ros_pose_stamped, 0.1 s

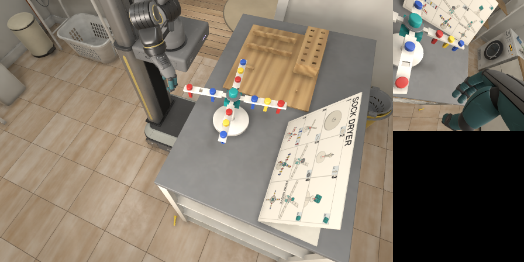R 255 -358 1120, -25 7 -97, 80 -55 -25, 30, tips 12 18 104, 18 61 106, 3 60 105. Base. Camera 595 -787 1717, -26 43 -87, 91 40 -7
pose: {position: {x: 0.2551, y: -0.3580, z: 1.1197}, orientation: {x: -0.874, y: -0.468, z: 0.094, w: 0.091}}
gripper: {position: 0.0296}
thumb: {thumb_x: 0.0124, thumb_y: 0.0182, thumb_z: 0.1042}
index: {index_x: 0.0182, index_y: 0.0606, index_z: 0.1055}
middle: {middle_x: 0.0034, middle_y: 0.0602, middle_z: 0.1048}
base: {forward: 0.0000, left: 0.0000, turn_left: 0.000}

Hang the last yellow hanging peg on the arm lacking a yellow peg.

pose: {position: {x: 0.1952, y: -0.3985, z: 1.1212}, orientation: {x: -0.866, y: -0.457, z: 0.151, w: 0.138}}
gripper: {position: 0.0295}
thumb: {thumb_x: 0.0125, thumb_y: 0.0180, thumb_z: 0.1043}
middle: {middle_x: 0.0034, middle_y: 0.0596, middle_z: 0.1048}
base: {forward: 0.0000, left: -0.0001, turn_left: 0.000}
